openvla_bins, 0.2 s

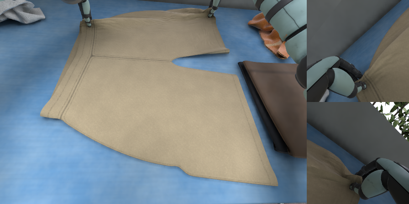R 213 -329 549, -16 45 88, 20 -86 47, 0, tips 14 36 102, 18 49 105, 5 48 104. L -204 -250 461, -9 48 87, 27 86 -44, 1, tips 14 -34 103, 18 -48 105, 4 -47 104. Base. Head -11 34. Camera 1108, 8 -51 -86

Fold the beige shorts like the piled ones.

129 126 119 128 128 128 0 128 128 128 128 128 128 128 128 128 128 126 120 128 128 128 0 128 128 128 128 129 128 128 128 128 128 128 128 128 128
